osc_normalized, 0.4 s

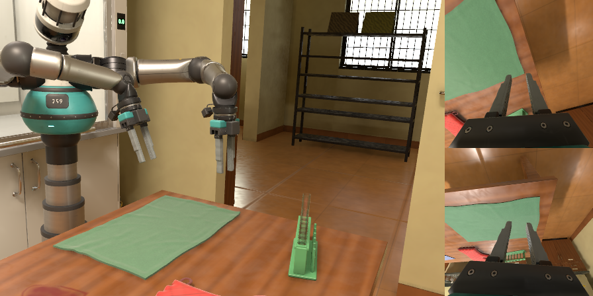R 292 255 977, 30 28 -91, -56 82 7, 31. L 397 462 965, 6 4 -100, -48 88 1, 31. Camera 1466 118 1274, -93 29 -22, 29 96 4

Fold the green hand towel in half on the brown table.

[-0.149, 0.336, -0.441, 0.121, -0.261, 0.379, 0.21, 0.114, 0.086, -0.392, 0.026, -0.043, 0.334, 0.21]
